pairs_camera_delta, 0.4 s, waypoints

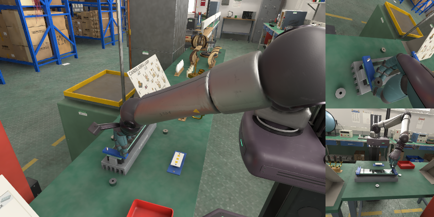R -138 145 670, -3 88 48, -45 -44 78, 16, tips 15 30 124, 24 61 125, 5 62 126, -10 43 56, -22 42 50. Base. Camera 1376, 4 -87 -49

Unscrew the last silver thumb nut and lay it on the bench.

position x=+1 y=+0 z=-1 rotation rx=+1.3 ry=-11.8 rz=-5.6 grip=-15 thumb thumb_x=-4 thumb_y=+17 thumb_z=-6 index index_x=-1 index_y=-7 index_z=-2 middle middle_x=+1 middle_y=-9 middle_z=-4 ring ring_x=+0 ring_y=+0 ring_z=+0 little little_x=+0 little_y=+0 little_z=+0 | base forward=+0 left=+0 turn_left=+0.0
